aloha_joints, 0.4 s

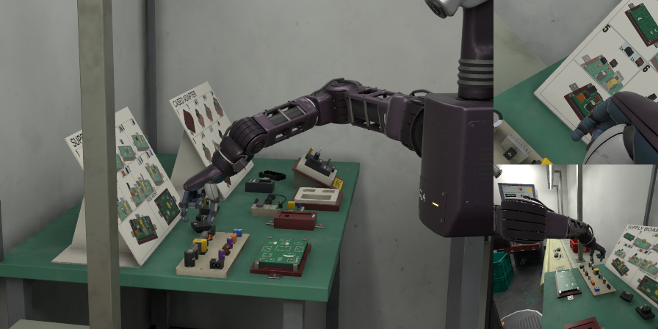R joints 98 81 -109 112 54 -53 60, 485 -361 89, 4 2 -100, 97 -24 3, 23, tips 13 15 105, 13 64 106, 5 37 63, -8 34 56, -18 32 50. Torso joints 604. Base. Camera 642 1290 579, -15 -96 -22, -99 15 1
[1.707, 1.405, -1.905, 1.958, 0.944, -0.932, 1.042, 0.29, 0.013, 0.015, 0.105, 0.013, 0.064, 0.106, 0.005, 0.037, 0.063, -0.008, 0.034, 0.056, -0.018, 0.032, 0.050, 0.604, 0.000, 0.000, 0.000]

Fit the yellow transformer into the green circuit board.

[1.681, 1.374, -1.909, 1.964, 0.900, -1.007, 1.160, 0.29, 0.013, 0.015, 0.105, 0.013, 0.064, 0.105, 0.005, 0.037, 0.063, -0.008, 0.034, 0.056, -0.018, 0.032, 0.050, 0.604, 0.000, 0.000, 0.000]
